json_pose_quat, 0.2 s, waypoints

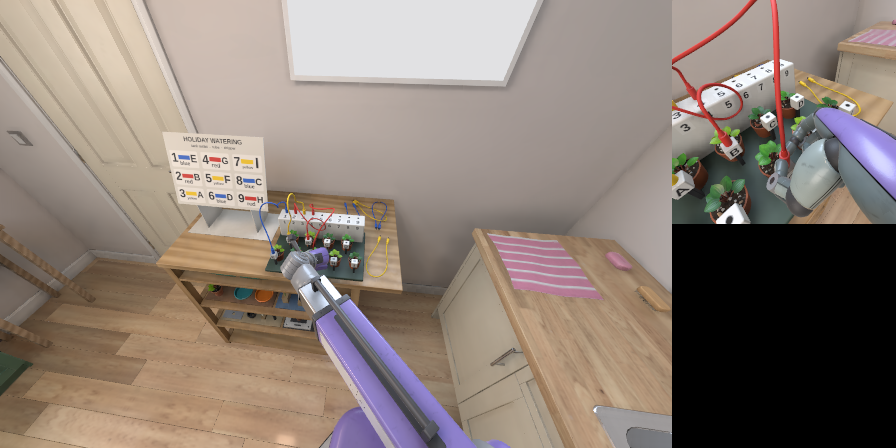R 548 461 999, 43 52 -74, 66 -74 -14, 0, tips 20 36 104, 19 57 103, 7 32 70, -8 29 64, -17 31 56. Base. Head 18 43. Camera 33 197 1686, 70 23 -68, 31 -95 0
{"arm": {"position": [0.548, 0.461, 0.999], "rotation": [0.186, -0.881, -0.307, -0.309], "gripper": 0.000, "thumb": [0.020, 0.036, 0.104], "index": [0.019, 0.057, 0.103], "middle": [0.007, 0.032, 0.070], "ring": [-0.008, 0.029, 0.064], "little": [-0.017, 0.031, 0.056]}, "base": [0.000, 0.000, 0.000], "head": [0.320, 0.744]}

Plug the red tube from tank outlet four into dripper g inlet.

{"arm": {"position": [0.547, 0.463, 0.989], "rotation": [0.187, -0.881, -0.307, -0.308], "thumb": [0.021, 0.062, 0.084], "index": [0.025, 0.034, 0.083], "middle": [0.007, 0.033, 0.071], "ring": [-0.008, 0.029, 0.063], "little": [-0.016, 0.031, 0.057]}}
